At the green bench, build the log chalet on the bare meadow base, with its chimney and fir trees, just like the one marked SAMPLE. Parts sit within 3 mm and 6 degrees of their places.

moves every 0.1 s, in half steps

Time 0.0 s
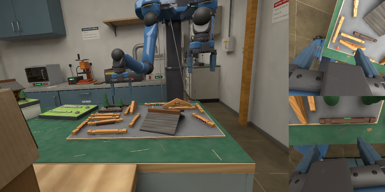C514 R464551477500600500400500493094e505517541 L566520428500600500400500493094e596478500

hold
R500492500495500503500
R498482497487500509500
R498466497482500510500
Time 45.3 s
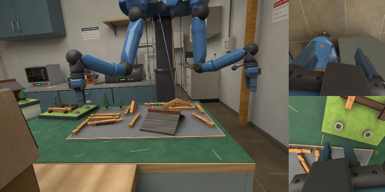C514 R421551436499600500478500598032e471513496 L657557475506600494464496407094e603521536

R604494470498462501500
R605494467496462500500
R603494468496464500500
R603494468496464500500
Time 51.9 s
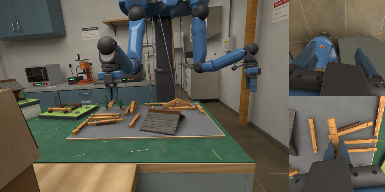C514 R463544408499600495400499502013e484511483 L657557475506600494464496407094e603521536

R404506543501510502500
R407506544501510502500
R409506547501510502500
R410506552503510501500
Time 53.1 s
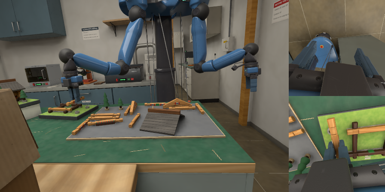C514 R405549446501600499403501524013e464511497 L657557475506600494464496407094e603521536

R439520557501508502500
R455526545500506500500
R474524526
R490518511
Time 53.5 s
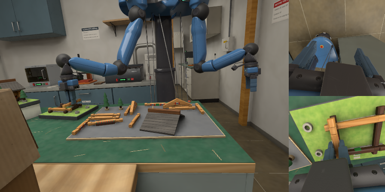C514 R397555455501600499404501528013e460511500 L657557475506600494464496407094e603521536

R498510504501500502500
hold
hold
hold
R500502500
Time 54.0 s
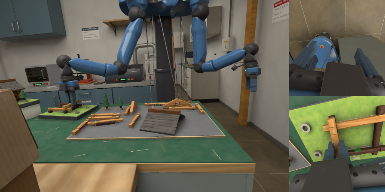C514 R396555455500600500404500528013e461511500 L657557475506600494464496407094e603521536

R499506498
R502510499
R502510499
R500510500
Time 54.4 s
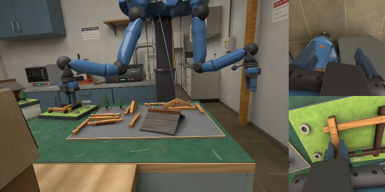C514 R397557455500600500404500528013e461511501 L657557475506600494464496407094e603521536

R500508500
R500506500
hold
hold
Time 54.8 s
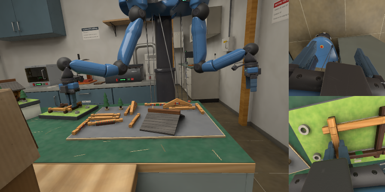C514 R397558455500600500404500528013e461511501 L657557475506600494464496407094e603521536

R500502500500500500513
hold
hold
hold
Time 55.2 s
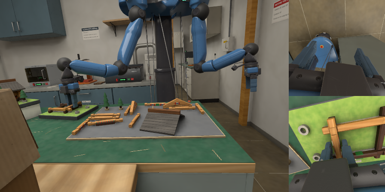C514 R397559455500600500404500528026e461511501 L657557475506600494464496407094e603521536

R500498500
R500486500
R502470496
R513458480500498500500
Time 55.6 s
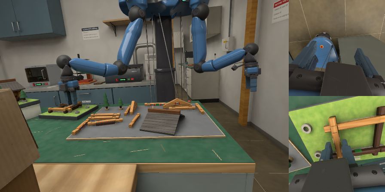C514 R397556454500600500404500528026e461511500 L657557475506600494464496407094e603521536

R527456457500496500500
R541468434500492500500
R554486417500490500503
R560498411500490500500
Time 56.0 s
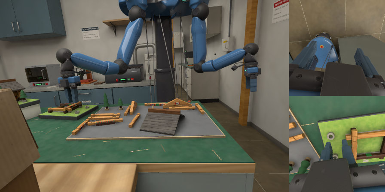C514 R405549441499600500403500523026e462510494 L657557475506600494464496407094e603521536

R560508411500490500500
R555510411499490498500
R556512413499490498500
R558512412500490500500
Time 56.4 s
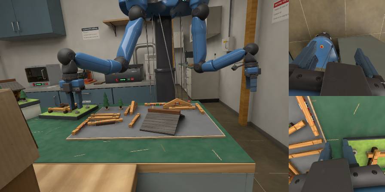C514 R420552418500600500401500514029e465506484 L657557475506600494464496407094e603521536

R556512413500492500500
R549512424499492498500
R540512440497492499500
R525510461
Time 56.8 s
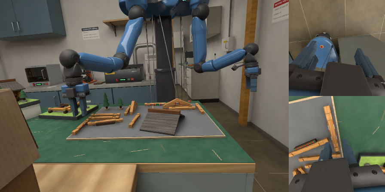C514 R430554403500600500400500508029e467501474 L657557475506600494464496407094e603521536

R513508480
R505504492
R502500499500498500500
hold
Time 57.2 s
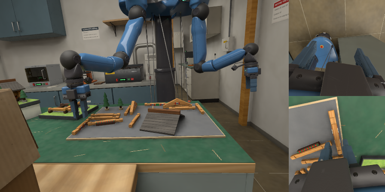C514 R431555401500600500400500507029e468500472 L657557475506600494464496407094e603521536

hold
R499516487500500500503
R497532476
R499538479
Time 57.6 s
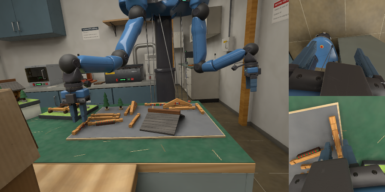C514 R431560398500600500400500507029e467497469 L657557475506600494464496407094e603521536

R500540488500500500489
R499530494
R499516498
hold
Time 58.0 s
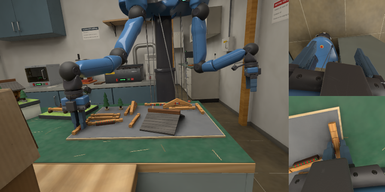C514 R431566397500600500400500507018e466495467 L657557475506600494464496407094e603521536

R501500502
R500500500498500501482
hold
hold
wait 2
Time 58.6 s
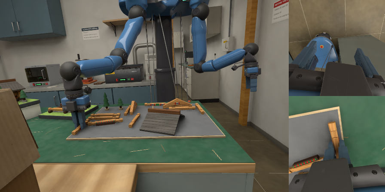C514 R431566397500600500400500507013e466495467 L657557475506600494464496407094e603521536

hold
R498488501
R496472505500502500500
R486456516
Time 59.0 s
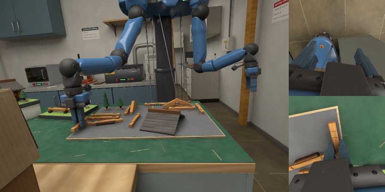C514 R430561397500600500400500508013e466496468 L657557475506600494464496407094e603521536

R472448531500502500500
R455452549502504499500
R441460563502506499500
R433472570500506500500
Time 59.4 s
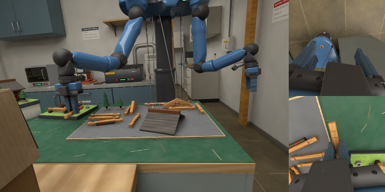C514 R421552407500600500401500511013e463500475 L657557475506600494464496407094e603521536

R431482571500506500500
R432486573502508499500
R432488573502508499500
R432488573500506500500
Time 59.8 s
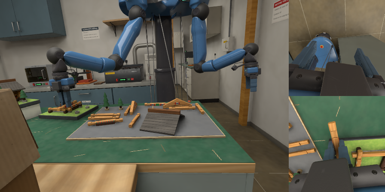C514 R406549423501600500401501516013e458502483 L657557475506600494464496407094e603521536

R430488572501506502500
R430486572501508502500
R430488572500508500500
R432490573500506500500
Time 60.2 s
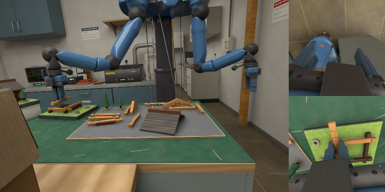C514 R390546439500600499402500522013e451502489 L657557475506600494464496407094e603521536

R432494573501506502500
R432504573501506502500
R435516569500506500500
R449532551500506500500
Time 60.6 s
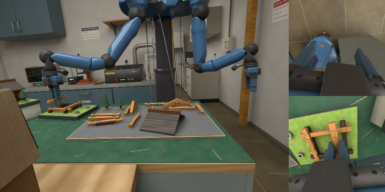C514 R375547456500600499403501526013e444500495 L657557475506600494464496407094e603521536

R468542532
R485536517501502502500
R494522506
R500510500
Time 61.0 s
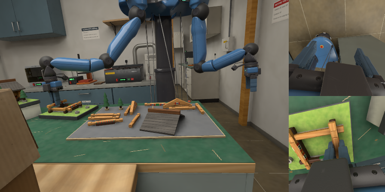C514 R371555460500600500404500528013e442499497 L657557475506600494464496407094e603521536

hold
hold
hold
R501502502
R501506502
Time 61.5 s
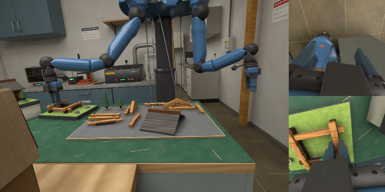C514 R371556460500600500404500528013e442499497 L657557475506600494464496407094e603521536

R501510502
R500510500
R500510500
R500510500
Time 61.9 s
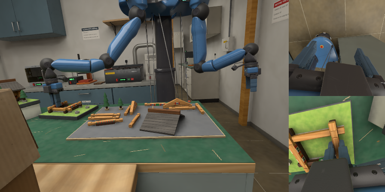C514 R371558460500600500404500528013e442499497 L657557475506600494464496407094e603521536

hold
hold
R500500500
hold
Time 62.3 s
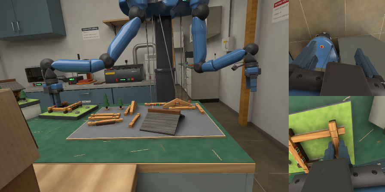C514 R371558460500600500404500528013e442499497 L657557475506600494464496407094e603521536

hold
hold
R500500500500500500513
hold
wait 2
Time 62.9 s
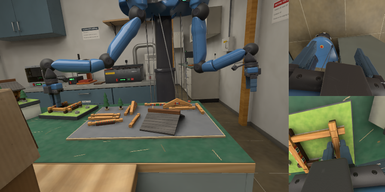C514 R371558460500600500404500528025e442499497 L657557475506600494464496407094e603521536

hold
hold
R500494500
R501482502
R510470496500502500500
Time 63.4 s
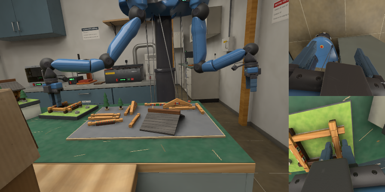C514 R371557460500600500404500528026e442499497 L657557475506600494464496407094e603521536

R529458486500508500500
R553452476500514500500
R579462467500522500500
R594476462500526500506
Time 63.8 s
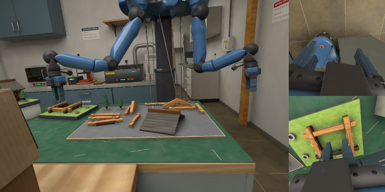C514 R382547455499600500408500538026e449504497 L657557475506600494464496407094e603521536

R600486461498528501500
R603494464497530502500
R605498467493530504500
R604498470490530504500
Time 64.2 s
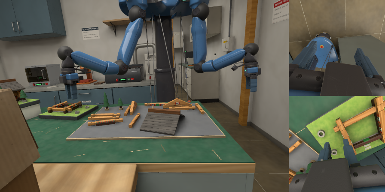C514 R401545448497600498417499555032e464512498 L657557475506600494464496407094e603521536

R606498474490530504500
R606498476489530502500
R608498480488532500500
R609498486490532499500
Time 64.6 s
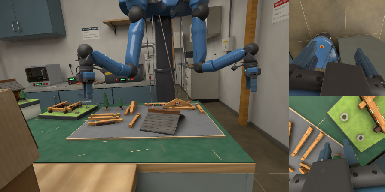C514 R428545442492599491434502575032e479518505 L657557475506600494464496407094e603521536

R610498490491530496500
R609498493491530494500
R609500498492530491500
R609500505492530491500
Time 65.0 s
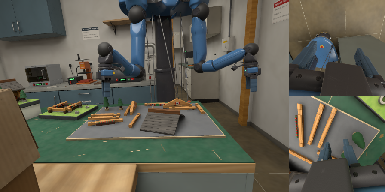C514 R452544440492599486453509588032e489520513 L657557475506600494464496407094e603521536

R610498509494530490500
R611498511494530490500
R610498514495530489500
R609498519496528486500
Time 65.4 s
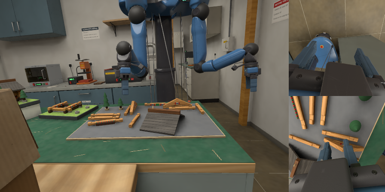C514 R476543443495598483476516596032e494521523 L657557475506600494464496407094e603521536

R608498525496528486500
R607500527499530487500
R607502532503528486500
R605508536506528487500
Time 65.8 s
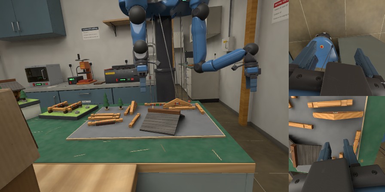C514 R500543449500598482499518598032e494521530 L657557475506600494464496407094e603521536

R600520539509528487500
R589532536511524491500
R564544531515518498500
R537546522517510501500
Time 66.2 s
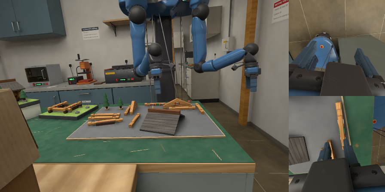C514 R519550456502599490518510598032e492521532 L657557475506600494464496407094e603521536

R516536511513504501500
R505522504507502500500
hold
hold
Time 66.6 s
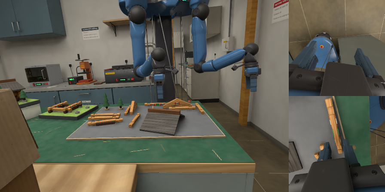C514 R521555458501600496520503598032e492521531 L657557475506600494464496407094e603521536

hold
R497504502504500502500
R490510504507498503500
R480524503506498501500
